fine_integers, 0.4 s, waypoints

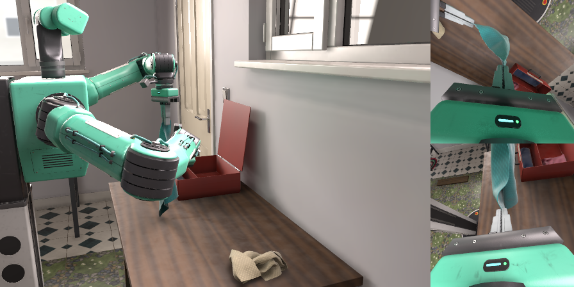R 388 -115 230, -7 78 -63, 100 9 -1, 2. L 415 34 374, -1 -5 -100, -37 93 -4, 2. Base. Camera 130 -1332 618, 32 92 -23, 94 -33 -2
38812,-11489,23019,-16048,-17430,-7636,181,41499,3398,37393,5805,-30716,742,193,0,0,0

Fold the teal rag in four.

38664,-13062,24415,-17486,-18379,-6572,53,40800,4623,35624,10133,-29378,950,50,-15,21,0
